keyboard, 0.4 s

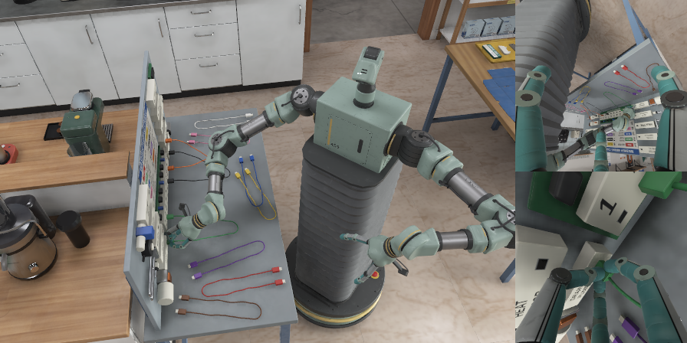R -390 1409 914, -76 64 -11, 63 77 8, 5, tips 0 -3 139, 14 5 144, -13 5 144. L 287 1205 710, -41 85 34, -23 27 -94, 142, tips 0 82 147, 71 -41 147, -71 -41 147. Base. Camera 1491, -3 74 67, 100 4 0

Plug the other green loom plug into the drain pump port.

R> d8 w1 z10 thumb 0 8 -7 index 4 -4 4 middle -4 -3 4 L> a1
